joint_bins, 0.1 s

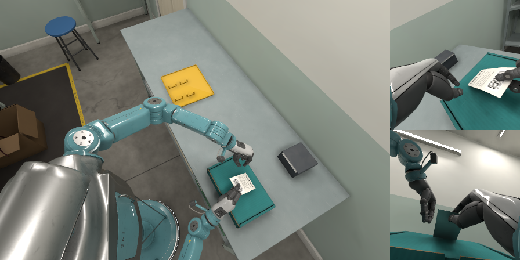R joints 35 13 -62 84 -99 -40 147, 562 56 132, 75 62 -23, 41 -17 90, 0, tips 16 43 123, 17 51 125, 6 45 63. L joints 68 38 -59 91 53 -60 47, 614 144 123, -1 -32 -95, -100 9 -2, 1, tips 15 -35 124, 16 -59 126, 6 -43 74. Torso joints 282. Base. Camera 387 -81 939, 7 47 -88, 98 -21 -3

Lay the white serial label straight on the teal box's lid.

125 128 131 130 136 133 121 0 128 128 128 128 128 128 128 128 128 129 124 127 126 126 127 130 3 128 128 128 128 128 128 128 128 128 128 128 128 128
